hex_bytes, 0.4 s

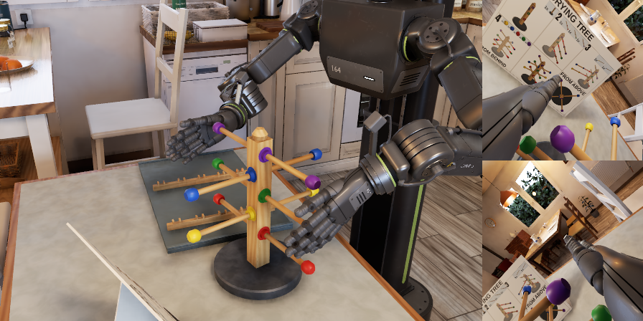R -59 368 839, 13 11 -99, -98 19 -10, 25, tips 47 87 62, 22 120 81, 4 129 86, -14 122 82, -34 103 71. L 82 372 636, -82 27 50, 33 -50 80, 25, tips 47 -87 62, 23 -121 81, 3 -129 86, -15 -122 82, -33 -103 71. Base. Camera 611, 0 44 90, 100 0 0

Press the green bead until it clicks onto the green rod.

5E78518D2804719967B0780080080080080080080080080080080080080080080060B73D91180E928998B09800800800800800800800800800800800800800800800800800800
